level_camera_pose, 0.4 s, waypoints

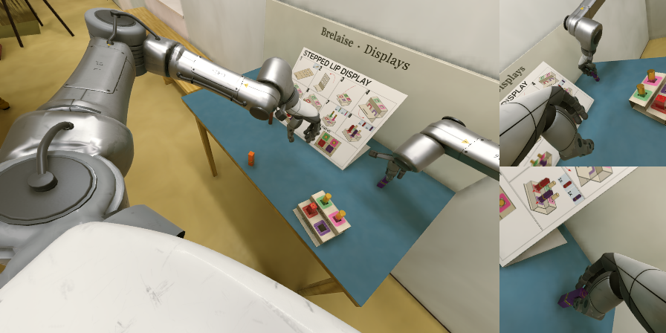R 507 574 373, 16 98 -13, 62 0 78, 15, tips 16 36 134, 25 67 136, 7 68 136, -11 62 131. L 168 456 444, 0 100 0, -99 0 -12, 38, tips 14 -24 134, 25 -78 135, 6 -77 135, -12 -78 132. Base. Camera 648, 0 81 59, 100 0 0
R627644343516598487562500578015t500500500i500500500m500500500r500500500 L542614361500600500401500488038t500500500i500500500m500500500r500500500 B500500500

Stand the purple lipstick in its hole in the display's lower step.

R627634343516598487562500578001t502516495i498490497m499494498r500499500 Li500501500
